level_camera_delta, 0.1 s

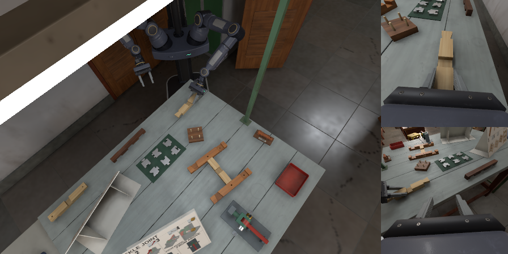R -382 1071 897, 30 57 -76, -93 0 -36, 56. L -98 1225 841, -49 63 -60, -77 0 63, 40. Base. Camera 1251, -7 89 45, 100 8 0

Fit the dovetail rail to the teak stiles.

R500500500 L504471502500499501460 B500500500
